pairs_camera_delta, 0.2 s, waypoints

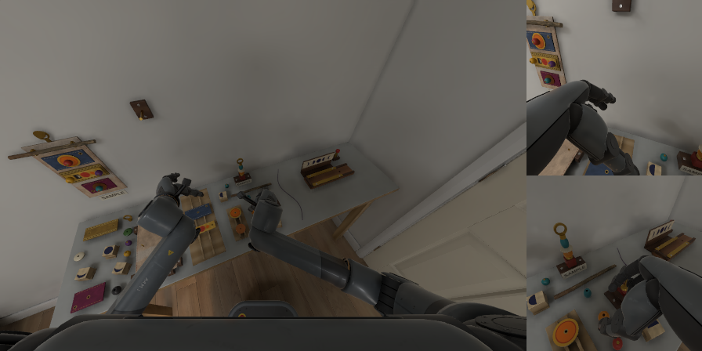R -30 110 698, -46 38 80, 57 -57 60, 28, tips 17 16 124, 26 76 125, 6 44 75, -13 40 67. L -268 36 617, 27 3 96, 84 47 -25, 96, tips 17 13 122, 29 -106 123, 6 -107 125, -18 -107 121. Base. Head 0 50. Camera 729, 0 -64 -77

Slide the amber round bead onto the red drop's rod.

R: position x=-8 y=+26 z=+30 rotation rx=-0.4 ry=+0.5 rz=+0.1 grip=-1 thumb thumb_x=+0 thumb_y=+0 thumb_z=+0 index index_x=+0 index_y=+0 index_z=+0 middle middle_x=+0 middle_y=+0 middle_z=-1 ring ring_x=+0 ring_y=-1 ring_z=-1 | L: position x=+0 y=+0 z=+0 thumb thumb_x=+0 thumb_y=+0 thumb_z=+0 middle middle_x=+0 middle_y=+0 middle_z=+0 ring ring_x=+0 ring_y=+0 ring_z=+0 | base forward=+0 left=+0 turn_left=+0.0 | head pan=+0.1 tilt=-0.2
